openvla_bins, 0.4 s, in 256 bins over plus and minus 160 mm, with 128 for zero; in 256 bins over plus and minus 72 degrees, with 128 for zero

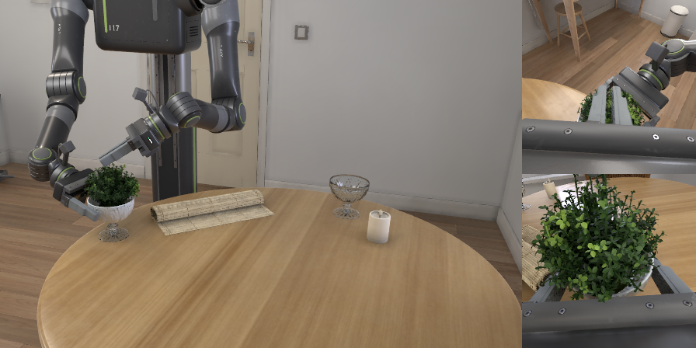R -353 76 1169, 85 48 -24, -41 29 -87, 102. L -349 -33 1127, -82 55 -13, -36 -32 88, 7. Camera 548, 3 -94 -34

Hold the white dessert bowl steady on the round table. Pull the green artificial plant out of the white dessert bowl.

128 128 128 128 128 128 230 144 87 118 127 127 128 12
